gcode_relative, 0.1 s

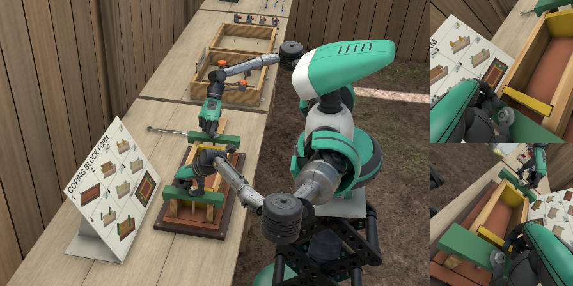R 441 -168 135, 0 0 -100, 3 100 0, 15, tips 17 26 106, 17 68 107, 7 44 74, -10 40 66, -22 39 60. L 442 179 133, -1 1 -100, -85 52 1, 15, tips 17 -26 107, 17 -68 108, 7 -44 74, -10 -40 66, -22 -39 59. Base. Camera 156 1352 1148, 15 -81 -56, -98 -20 3

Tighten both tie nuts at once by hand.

T1 G91 G1 X0.1 Y0.9 Z-1.1 A0.3 B0.3 C10.7 S15.5
T2 G91 G1 X-1.3 Y0.4 Z0.9 A-0.3 B-0.2 C10.7 S14.9
